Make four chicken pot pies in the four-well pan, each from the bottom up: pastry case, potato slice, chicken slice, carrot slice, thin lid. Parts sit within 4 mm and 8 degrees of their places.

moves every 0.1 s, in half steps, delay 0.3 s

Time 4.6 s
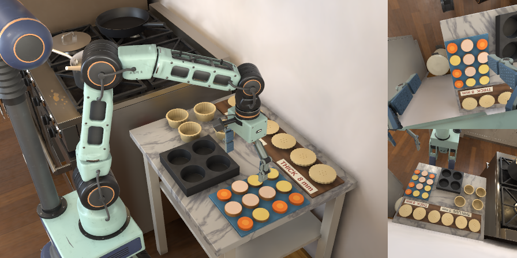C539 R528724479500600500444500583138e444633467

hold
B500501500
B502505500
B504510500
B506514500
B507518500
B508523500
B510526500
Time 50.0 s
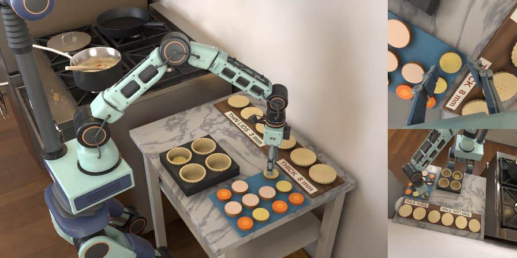C539 R557776536500600500527500596064e480666545

R500518500
R500510500
R500504500
hold
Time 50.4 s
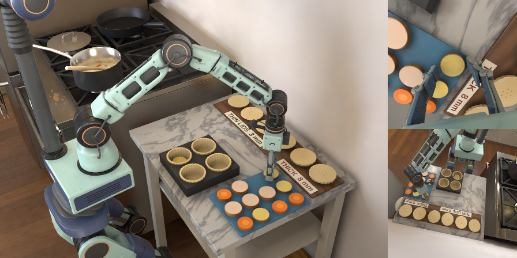C539 R557782535500600500527500596064e482668545

R500500500500498500486
hold
R500500500500500500500
hold
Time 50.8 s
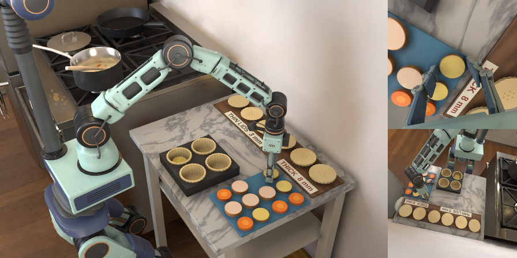C539 R557783535500600500526500596063e482669545

hold
R500500500500500500496
hold
hold
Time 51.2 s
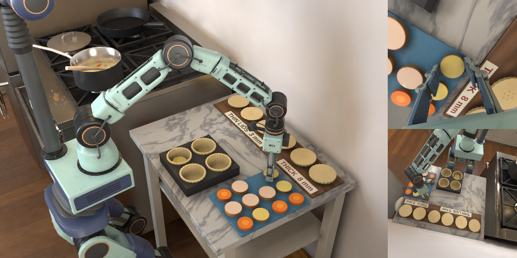C539 R557783535500600500526500596052e482669545

R500488500
R496472501
R488452508
R473440516
R451452526
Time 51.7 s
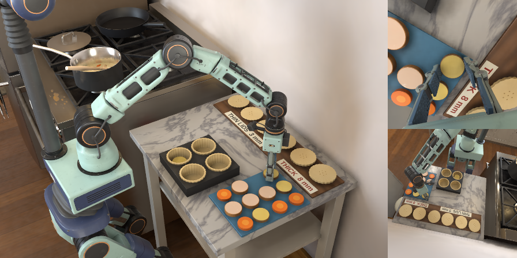C539 R557782535500600500526500596051e482668545

R433470535
R421486544
R410494549
R406500550
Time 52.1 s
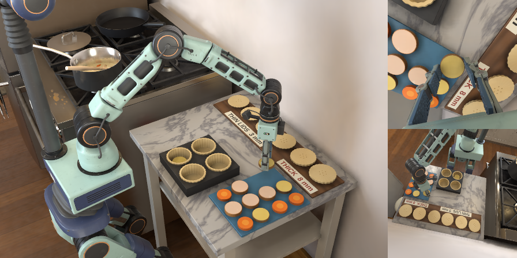C539 R549771539501600500526500597051e471657547

R408500550
R405500553
R406498550
R411500547
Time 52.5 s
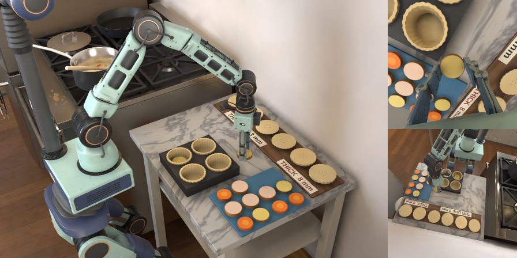C539 R532770549501600500526500597051e460649549

R415500546
R428500540
R444500530
R465500518
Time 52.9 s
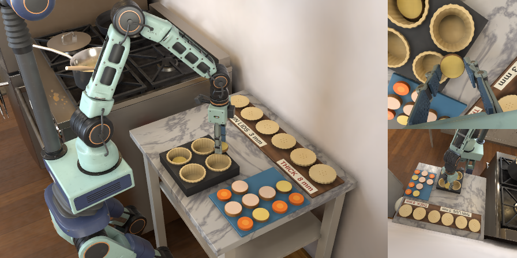C539 R508770561501600500526500597051e443640550

R484500509
R495500505
hold
hold
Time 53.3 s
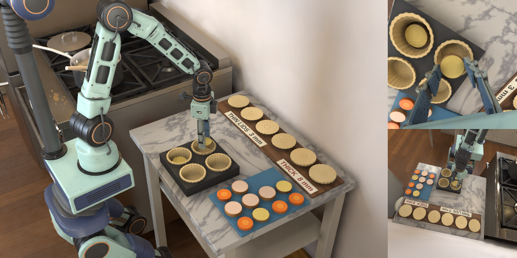C539 R498770566501600500526500597051e438638549

hold
R500508500
R502516501
R502520501
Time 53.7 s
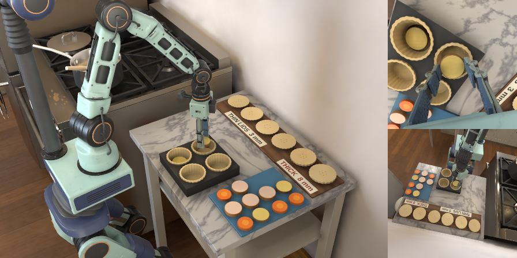C539 R498770567500600500526500597051e438638549

R501518502
R500512500
R500508500500500500506
hold
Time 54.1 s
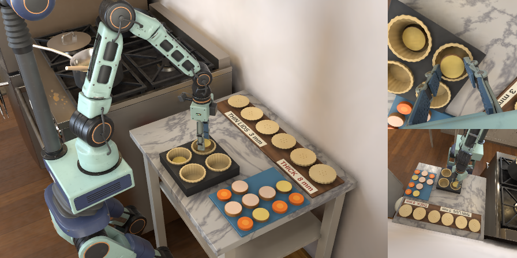C539 R498774567500600500526500597051e440640551

hold
hold
hold
hold
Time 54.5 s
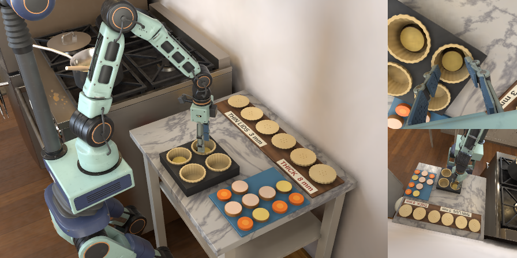C539 R498775567500600500526500597057e441640552

R500490500
R501482498500500500507
R512484491
R528492482
R549496468
R563498456
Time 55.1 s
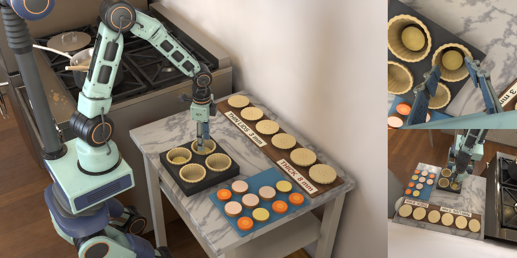C539 R498772567500600500526500597060e440639551

R576500444
R585502440e554526500
R589502439e558530499
R589500439
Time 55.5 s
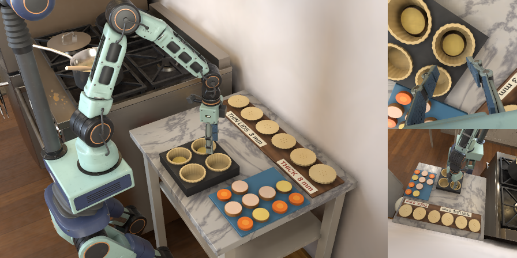C539 R510771559500600500526500597064e448642550

R587500439
R588500437
R588502437
R587500439
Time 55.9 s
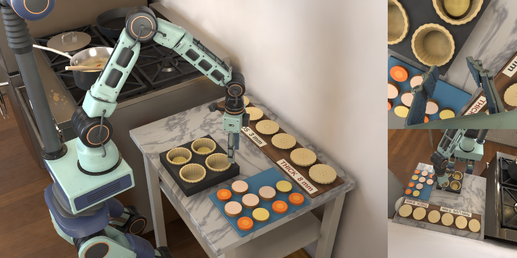C539 R527771547499600500526500597064e458648549

R587500439
R585502440
R575512447
R561520458
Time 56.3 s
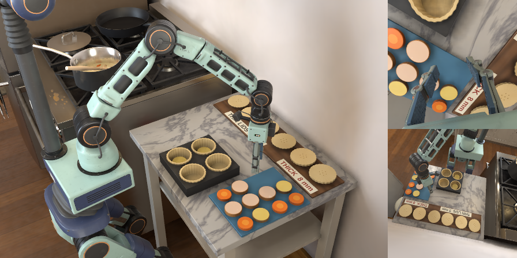C539 R549771532499600500526500597064e476660543

R542522472
R526520482
R511512493
hold
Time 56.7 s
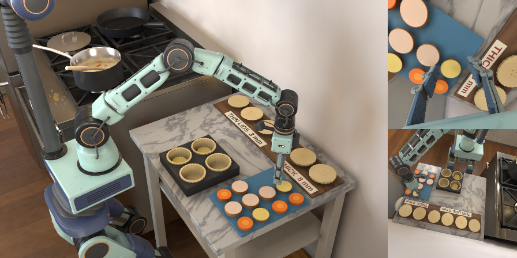C539 R563774522499600500526500596064e484670538

hold
R500500500
hold
R499510498
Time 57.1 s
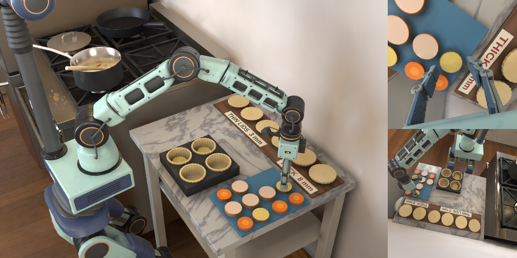C539 R566776519500600500526500596065e487674536

R497520497
R497526497
R497524497
R499518498
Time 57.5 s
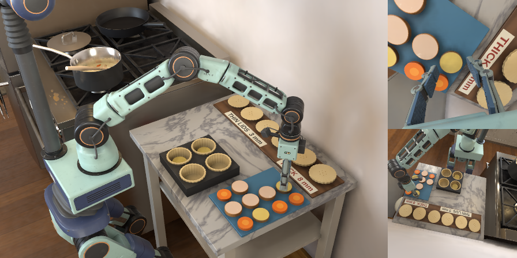C539 R566779519500600500526500596064e487674536

R502510499
hold
hold
R500500500500500500485
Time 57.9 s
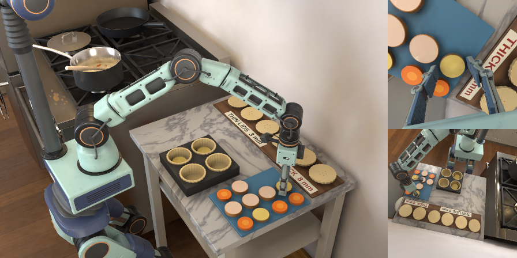C539 R566782519500600500526500596064e488675536

hold
hold
hold
hold
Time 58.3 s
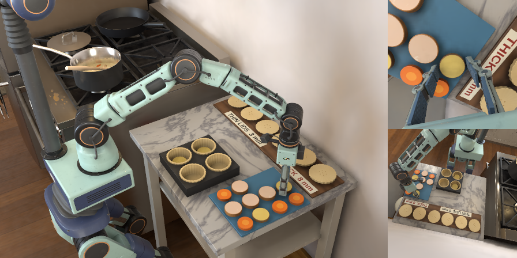C539 R566783519500600500526500596057e488676536

hold
R500488500
R498474501
R490452501
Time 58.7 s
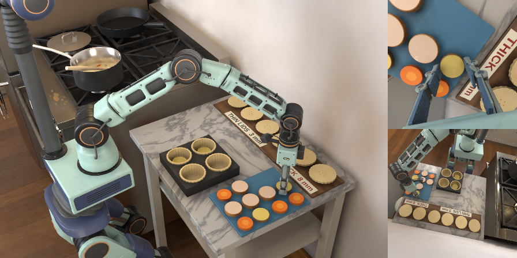C539 R566783519500600500526500596052e488676536

R478440504
R456452508
R437472511
R418488512
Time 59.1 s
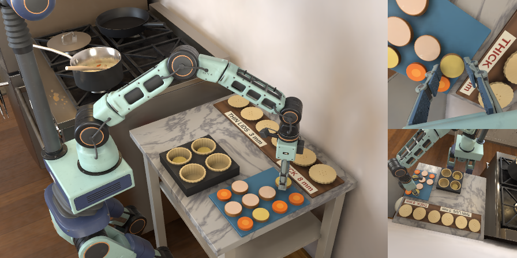C539 R564773519500600500526500596052e484670536

R403494516
R395498516
R395500516
R395500516
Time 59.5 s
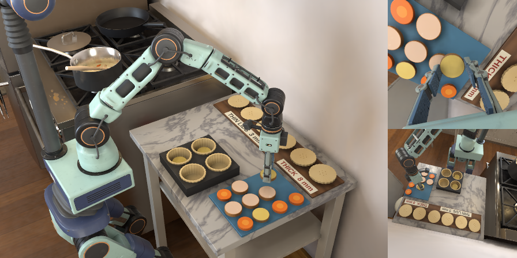C539 R546770522501600500526500596052e472656539

R393500517
R395498516
R397500518
R397500518
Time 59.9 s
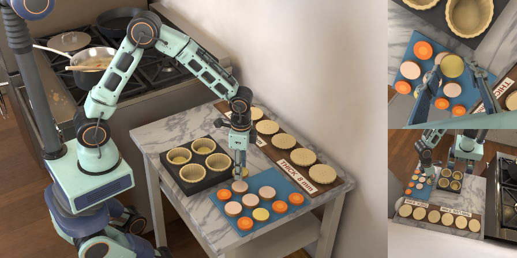C539 R526770525501600500526500597052e460646539

R398500515
R412500513
R428500511
R453500509
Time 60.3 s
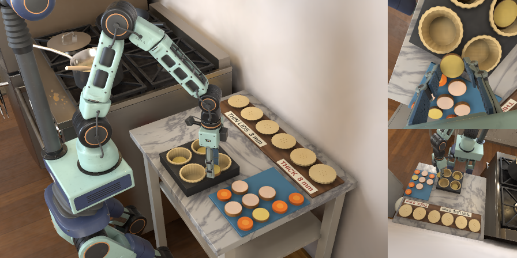C539 R503770529501600500526500597052e444638537

R471500506
R488500501
hold
hold
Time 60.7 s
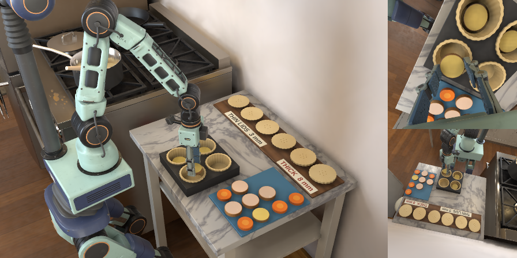C539 R488770531501600500526500597052e431633533

hold
R501506504
R500516506
R500520506
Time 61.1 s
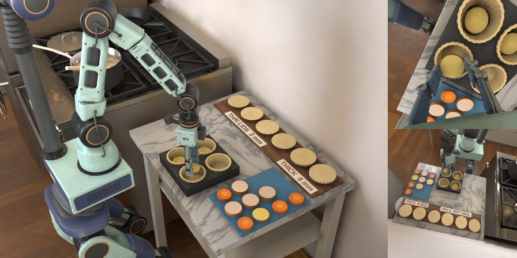C539 R488770531500600500526500597052e431633533

R501518504
R501514502
R500508500500500500506
hold
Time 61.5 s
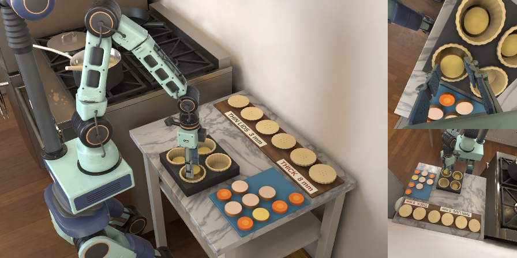C539 R488773532500600500526500597052e433634534

hold
hold
hold
hold
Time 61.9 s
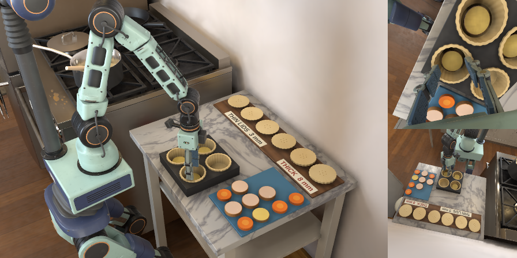C539 R488775532500600500526500597058e435635535

R502490499500502500506
R503480497500504500500
R514484490500510500500
R524492481500518500500
R534498472500528500500
R542498466500534500500
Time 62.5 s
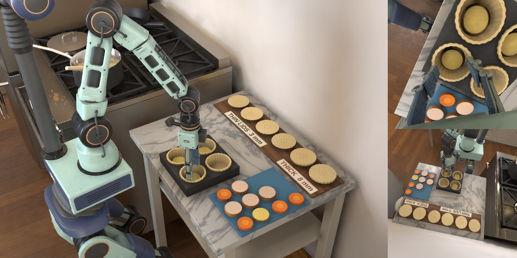C539 R488773532500600500528500596064e433634535

R546500465500536500500
R548502462500538500500e539516514
R546502463499536498500e539516514
R546500465499536498500
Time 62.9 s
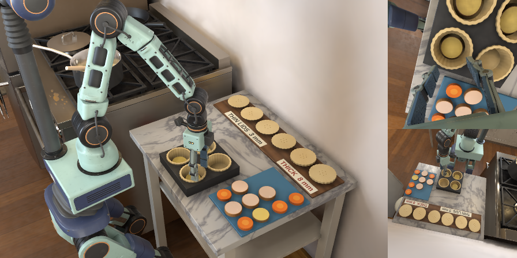C539 R495771526500600500545500589064e438636535

R546500465499536498500
R546500463500536500500
R546500463500536500500
R546500463499536498500
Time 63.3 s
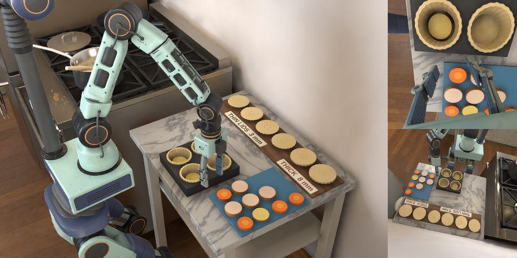C539 R506771518500600500569500573064e447639538

R544500465499536498500
R546500465500536500500
R546500465500536500500
R546500465499536498500
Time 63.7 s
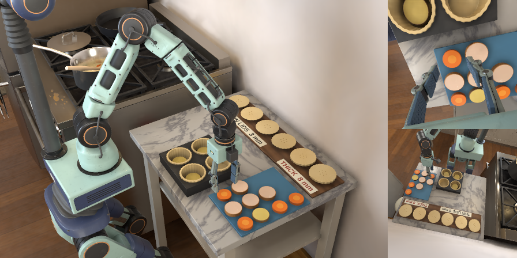C539 R517771509500600500588500548064e459645539

R544500465499536498500
R546500463499536498500
R546502463500536500500
R546502465500536500500
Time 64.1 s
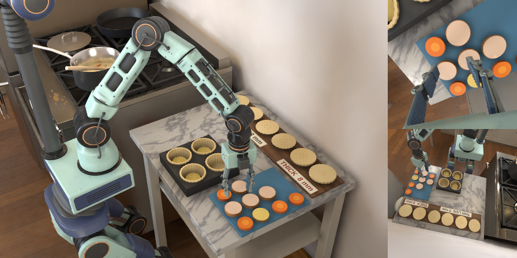C539 R526771502500600500597500525064e465650539

R542510466499534498500
R538520471499530498500
R527524478499522498500
R517522487498512499500
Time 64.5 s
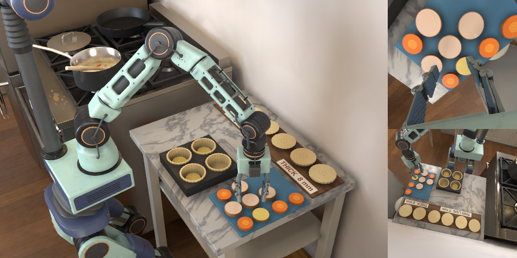C539 R538772493500600500600501494064e476660536

R507512494499506498500
R502502499500502500500
R500498500
hold
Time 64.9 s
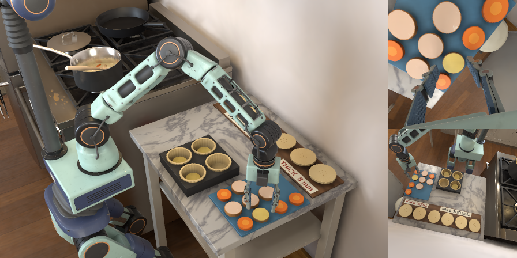C539 R543777489500600500598500479064e481665535

R500502500
R499510498
R499520496
R499526496
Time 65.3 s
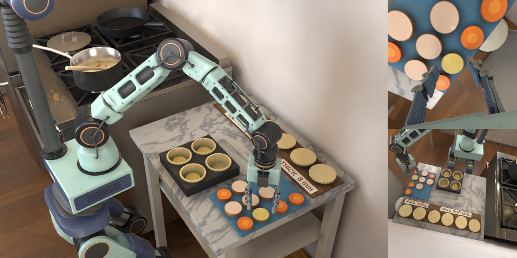C539 R543776489500600500598500479064e481665535

R499524498
R500516500
R500510500
hold
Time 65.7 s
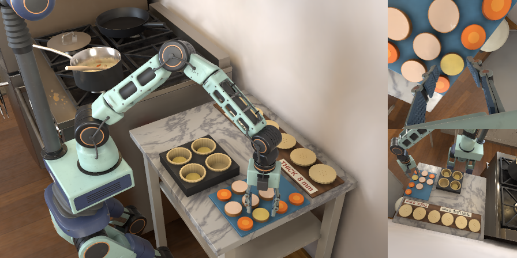C539 R543780488500600500598500479064e482667535

hold
R500500500500500500486
hold
hold
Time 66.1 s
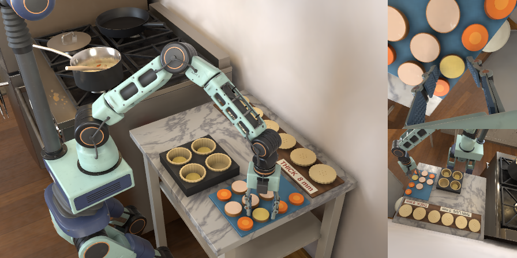C539 R543783488500600500598500479064e483668534

hold
hold
R500500500500500500496
hold
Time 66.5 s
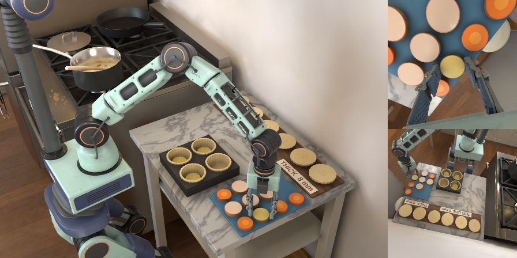C539 R543783488500600500598500479053e483668534

hold
R500488500
R498472501
R497452505
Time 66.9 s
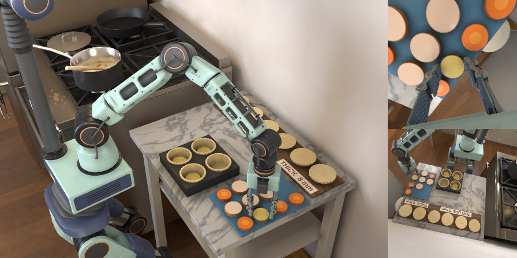C539 R543783488500600500598500479051e483668534

R493442512
R483452529
R473468547500502500500
R462486566
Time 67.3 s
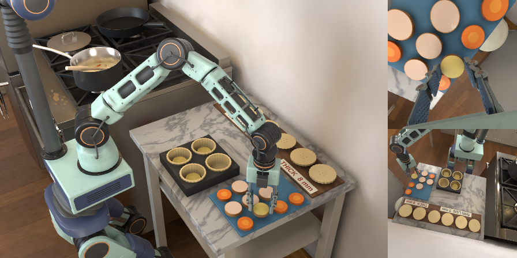C539 R542775489500600500598500479051e481665535

R454496581500502500500
R449500588
R448500591501502502500e447472548
R445500596501504502500
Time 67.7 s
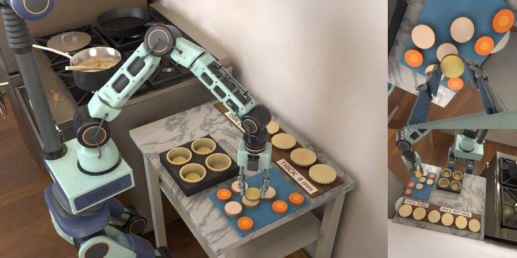C539 R535769501501600500597499478051e472657541

R445500596
R446498591501502502500
R449500588
R456500576501502502500
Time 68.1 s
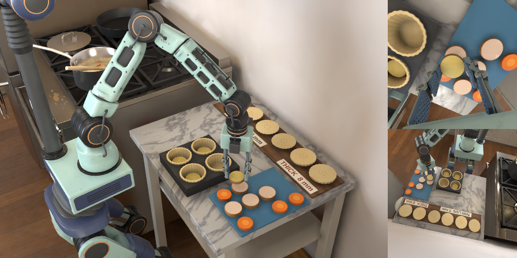C539 R522769524501600500597499475051e457648553

R463500564
R475500544502502499500
R486500525
R493500512
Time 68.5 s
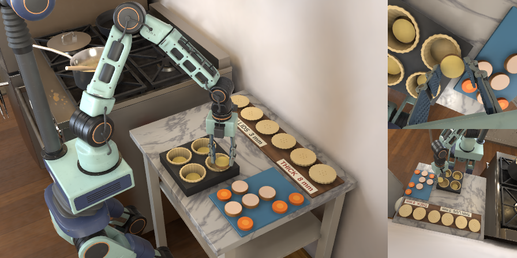C539 R513769540500600499597500474051e448645557

R499500504501500502500
hold
hold
R502508499
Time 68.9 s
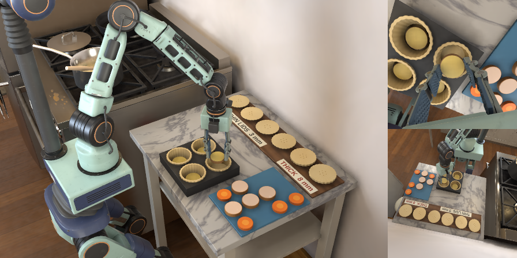C539 R510769545501600500596499474051e443643558

R502516501
R502520501
R501520502
R500514500
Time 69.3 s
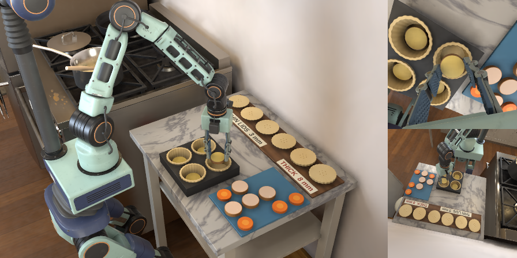C539 R510771545500600500596500473051e445644559

R502508499500500500506
R500504500
hold
hold
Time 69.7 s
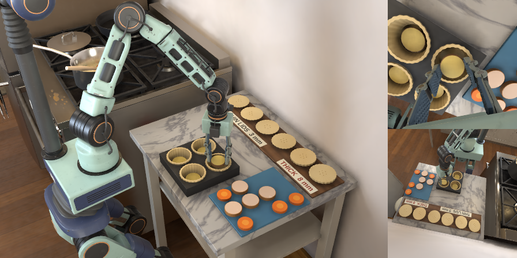C539 R511774545500600500596500474051e447646559

hold
hold
R500490500
R501480498500500500509
R511482487
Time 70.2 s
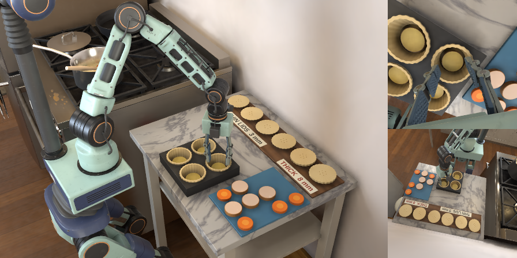C539 R511775545500600500596500474057e447646560

R521492471
R534498451
R544500434
R552500424
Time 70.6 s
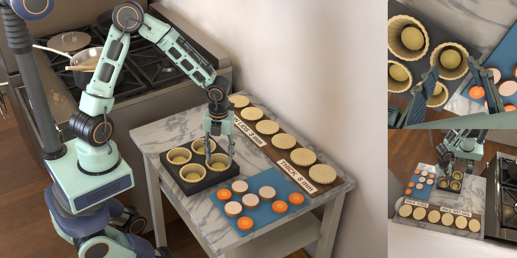C539 R512771543500600500596500474066e446645559

R552502426
R543508438
R529514455
R518518474
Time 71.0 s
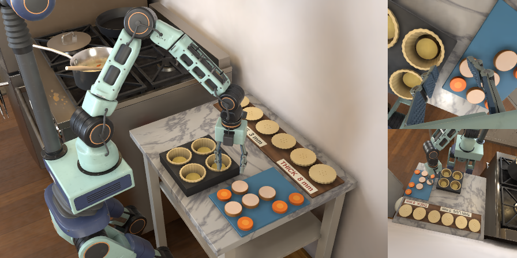C539 R524771526499600500596501473066e459650554

R508520490
R501512498
hold
R500500500
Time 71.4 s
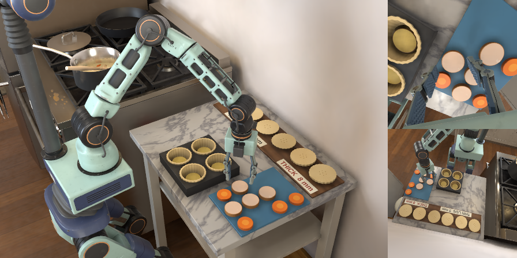C539 R528775520499600500596501474066e465654551

hold
R500502500
R500510500
R500520500
R500524500
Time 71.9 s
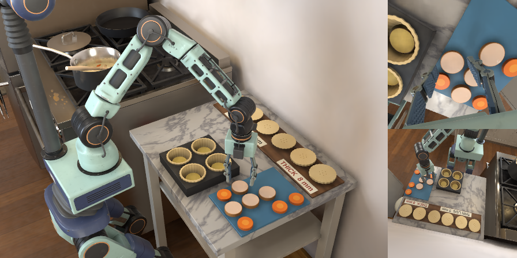C539 R528776520500600500596500474066e465654551

R500524500
R500518500
R500512500
hold
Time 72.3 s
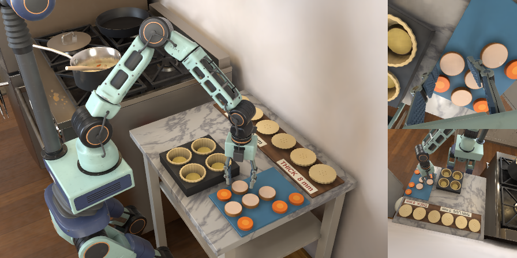C539 R528779520500600500596500473066e467655551

hold
R500500500500500500485
hold
hold
